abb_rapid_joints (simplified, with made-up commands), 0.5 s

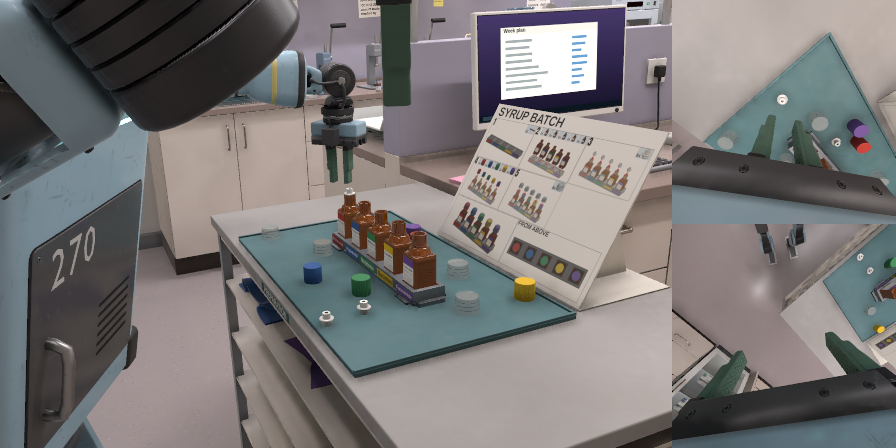R joints 126 18 -73 84 -69 115 -107, 425 -75 401, 0 0 -100, 0 100 0, 110. L joints 68 96 -62 75 -85 85 45, 302 719 122, 0 -1 -100, 91 -42 1, 24. Torso joints 495. Base. Camera 425 -631 457, -10 95 -31, 100 9 -5
T_ROB_R: MoveAbsJ [125.6,18.4,-73.1,84.0,-69.3,114.9,-106.5], v10, fine, tool0;
T_ROB_R: g_MoveTo 110.0;
T_ROB_L: MoveAbsJ [68.5,96.2,-61.6,75.3,-84.7,84.9,44.9], v10, fine, tool0;
T_ROB_L: g_MoveTo 24.4;
Set_torso [494.9];
Set_base [0.0,0.0,0.0];

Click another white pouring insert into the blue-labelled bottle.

T_ROB_R: MoveAbsJ [125.6,18.4,-73.1,83.9,-69.3,114.9,-106.5], v10, fine, tool0;
T_ROB_L: MoveAbsJ [65.1,94.9,-65.5,73.3,-83.1,77.8,43.4], v100, fine, tool0;
